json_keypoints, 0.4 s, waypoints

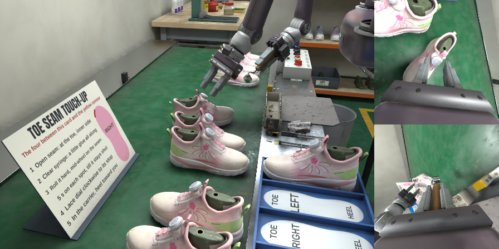R 414 -233 128, 49 63 -60, -37 -47 -80, 22. L 516 58 115, 44 41 -79, 89 -31 34, 36. Base. Camera 149 1017 512, 38 -81 -46, -91 -42 0
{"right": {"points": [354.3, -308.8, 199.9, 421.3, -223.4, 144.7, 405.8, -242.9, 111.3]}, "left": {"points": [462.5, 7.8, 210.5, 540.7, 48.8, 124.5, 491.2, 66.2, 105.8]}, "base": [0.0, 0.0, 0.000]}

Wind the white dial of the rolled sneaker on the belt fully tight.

{"right": {"points": [354.4, -308.9, 200.5, 420.1, -226.2, 141.3, 408.1, -241.3, 115.5]}, "left": {"points": [467.5, 14.8, 196.1, 539.9, 62.7, 110.7, 503.0, 66.3, 91.6]}, "base": [0.1, 0.1, 0.001]}
